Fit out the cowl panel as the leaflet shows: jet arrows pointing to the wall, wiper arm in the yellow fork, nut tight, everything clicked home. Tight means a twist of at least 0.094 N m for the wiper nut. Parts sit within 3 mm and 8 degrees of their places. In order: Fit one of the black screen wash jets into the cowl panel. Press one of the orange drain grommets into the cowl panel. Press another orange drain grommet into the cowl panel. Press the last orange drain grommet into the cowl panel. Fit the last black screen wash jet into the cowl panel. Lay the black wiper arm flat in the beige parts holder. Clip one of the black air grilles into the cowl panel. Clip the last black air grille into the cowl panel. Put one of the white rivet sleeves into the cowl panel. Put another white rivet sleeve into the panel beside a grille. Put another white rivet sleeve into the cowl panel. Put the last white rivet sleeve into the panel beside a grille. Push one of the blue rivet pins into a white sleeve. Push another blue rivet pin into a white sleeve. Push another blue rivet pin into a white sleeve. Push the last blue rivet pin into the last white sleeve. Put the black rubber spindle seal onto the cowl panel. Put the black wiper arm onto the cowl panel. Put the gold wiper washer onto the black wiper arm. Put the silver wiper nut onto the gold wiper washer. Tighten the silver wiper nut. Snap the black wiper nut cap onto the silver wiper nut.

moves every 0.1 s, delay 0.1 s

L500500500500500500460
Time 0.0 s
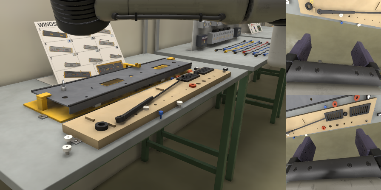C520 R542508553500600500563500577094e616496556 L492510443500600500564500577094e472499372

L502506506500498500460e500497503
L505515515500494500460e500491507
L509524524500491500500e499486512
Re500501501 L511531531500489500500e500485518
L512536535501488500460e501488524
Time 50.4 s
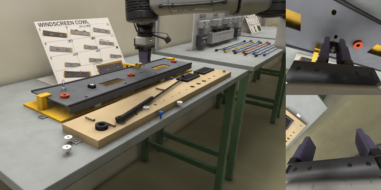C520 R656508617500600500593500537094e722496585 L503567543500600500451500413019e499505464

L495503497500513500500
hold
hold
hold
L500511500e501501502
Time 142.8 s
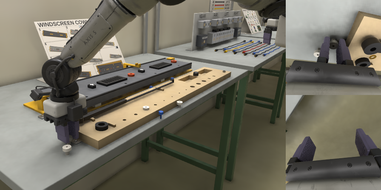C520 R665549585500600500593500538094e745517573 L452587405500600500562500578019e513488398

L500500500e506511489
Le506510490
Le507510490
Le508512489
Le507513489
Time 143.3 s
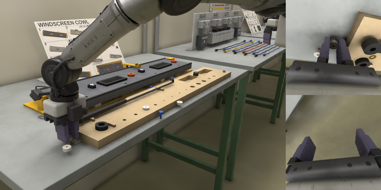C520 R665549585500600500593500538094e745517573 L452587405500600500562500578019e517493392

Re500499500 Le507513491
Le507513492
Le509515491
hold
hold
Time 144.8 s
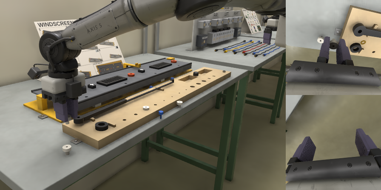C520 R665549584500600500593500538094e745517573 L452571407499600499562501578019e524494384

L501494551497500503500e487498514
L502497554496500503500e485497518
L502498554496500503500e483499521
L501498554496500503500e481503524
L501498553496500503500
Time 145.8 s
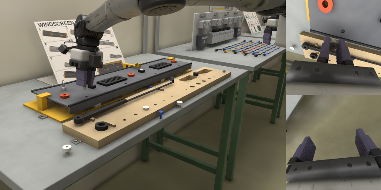C520 R665549585500600500593500538094e745517573 L453568460488598485561519577019e507495408

L500501505
hold
hold
L501511499
L501520499
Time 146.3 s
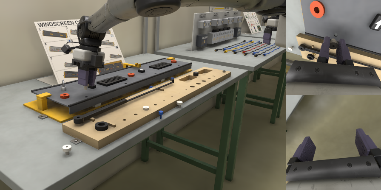C520 R665549585500600500593500538094e745517573 L453568462487598484561521577019e506495409

L501518500
L500510500
L500504501501501501500
L501502501501501500500
L501500501505500497500
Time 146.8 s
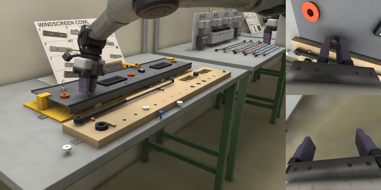C520 R665549585500600500593500538094e745517573 L453575462486598484561521577019e506496411

L499500500509500493500
L499500499511500491500
L499501499510500492500
L499503499507500495500
L500506499
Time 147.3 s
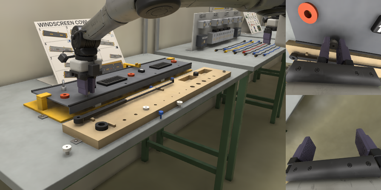C520 R665549585500600500593500538094e745517573 L453575462498600500562501578019e506495409

L500507499
L500506500
hold
L500501500
hold
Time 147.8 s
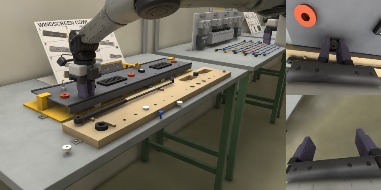C520 R665549585500600500593500538094e745517573 L453578461499600501562500578019e506496410

hold
L500501500500500500515
L500501500500500500506
hold
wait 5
L500494500
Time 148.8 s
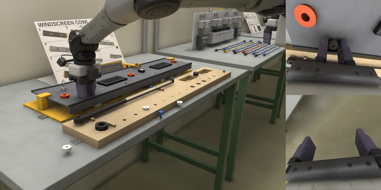C520 R665549585500600500593500538094e745517573 L453578461499600501562500578025e506496410

L500489497500500500511
L500485484
L500485469e512497476
L500490455499500499500e515498472
L501497448
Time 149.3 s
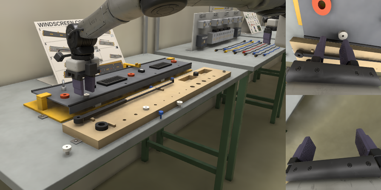C520 R665549585500600500593500538094e745517573 L453572450499600500563500578036e511494401

L501500447
L501501446
L500501446
L500501445
L500501446e516501481
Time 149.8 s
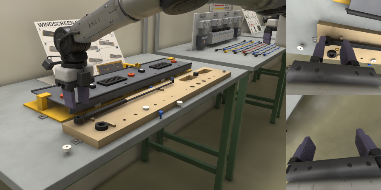C520 R665549585500600500593500538094e745517573 L453572425500600500563500578036e518492391

L501501446
L501502449
L501502452
L500504462
L500506472
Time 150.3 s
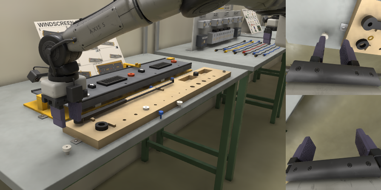C520 R665549585500600500593500538094e745517573 L454573398500600500563500578036e526492383

L500505486
hold
hold
L500509500
L500518499
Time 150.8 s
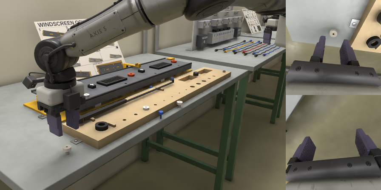C520 R665549585500600500593500538094e745517573 L454575393500600500563500578036e527493381

L501523500
L501522500
L501519500
L500514500
L500508500
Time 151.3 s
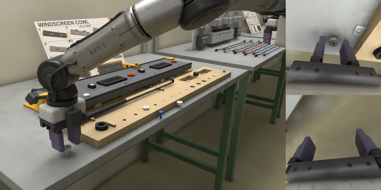C520 R665549585500600500593500538094e745517573 L454586393500600500563500578036e524498384

hold
hold
L500499500500500500464
hold
hold
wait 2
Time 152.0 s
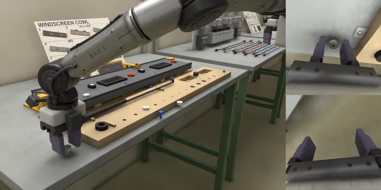C520 R665549585500600500593500538094e745517573 L454587393500600500562500578034e524499384

hold
hold
hold
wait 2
L500488500
L500475500
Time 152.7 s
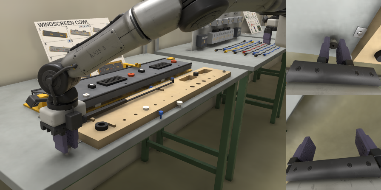C520 R665549585500600500593500538094e745517573 L454587393500600500562500578019e524499384

L500465499
L501464502
L505470515499500500500
L508479530
L511488543499500501500e501489500
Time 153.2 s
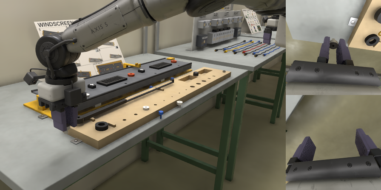C520 R665549584500600500593500538094e745517573 L455570396499600499562501578019e528489380

L514495549498500501500e498492503
L515498552498500501500e494496506
L514499552498500501500
L514499551498500502500
L514500551
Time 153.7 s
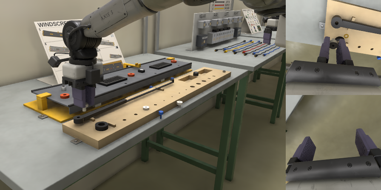C520 R665549585500600500593500537094e745517573 L462567422497600495562506578019e525486384

L514499552498500501500
L514499552498500501500
L514499552498500502500
L515499551498500502500e482508522
L515499551498500502500e482512523
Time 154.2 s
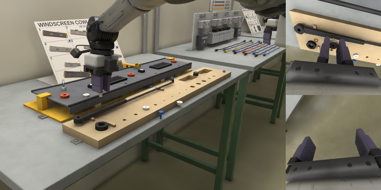C520 R665549585500600500593500538094e745517573 L470567449493599491562511578019e516488394

L514499552
L514499552498500501500
L514499552498500501500
L514499551498500502500
L514500551498500502500
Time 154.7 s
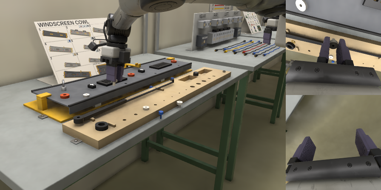C520 R665549585500600500593500538094e745517573 L477566476491599488561515578019e506494411

L514500549498500502500
L513501546498501502500
L510503537
L507506527499500501500
L504504514
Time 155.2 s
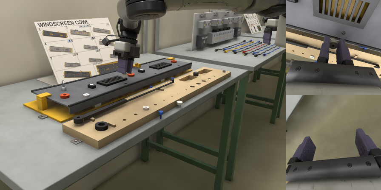C520 R665549585500600500593500538094e745517573 L483567498488598485562520576019e500499427

hold
hold
hold
hold
L500511500
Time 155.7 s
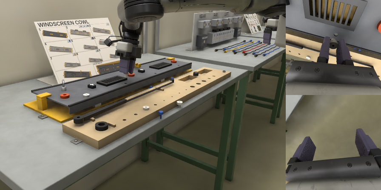C520 R665549585500600500593500538094e745517573 L484568501487598484561520577019e499500430

L500521500500500501500
L500519500
L500510500
L500504501
L501502502501500499500
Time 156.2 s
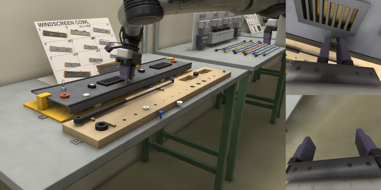C520 R665549585500600500593500538094e745517573 L484574501486598484561521577019e499502432

L501502501505500496500
L500502499509500493500
L499500498511500492500
L499500499510500492500
L499503499507500495500
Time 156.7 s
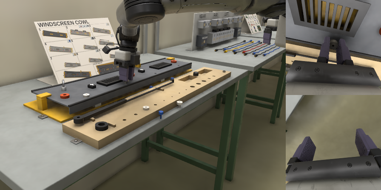C520 R665549584500600500593500538094e745517573 L484575501494600495562508578019e500501428

L499505499
L500507499
L500506500
L500504500
hold
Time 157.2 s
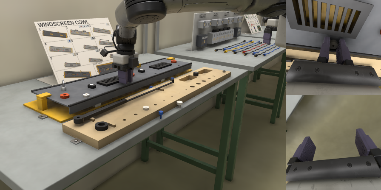C520 R665549585500600500593500538094e745517573 L484577501499600501562500578019e500500426

hold
L501502500500500500514
L501502500500500500510
hold
L500501500
hold
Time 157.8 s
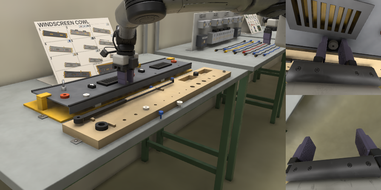C520 R665549585500600500593500538094e745517573 L484578501499600501562500578029e500501426

hold
hold
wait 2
L500494500
L501489498500500500507
L505485487
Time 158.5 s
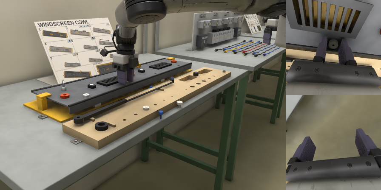C520 R665549585500600500593500538094e745517573 L484576501499600501562500578029e500500426

L510484473
L515488461499500499500
L517493455e516485460
L518497453e519485457
L518498452
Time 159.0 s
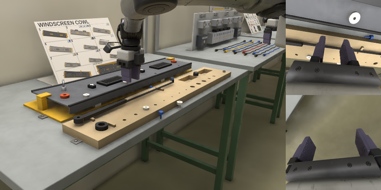C520 R665549585500600500593500538094e745518573 L491570481499600500562500578036e507493407

L519498452
L519499452
L518499454e527483466
L516501458e526487471
L513503467
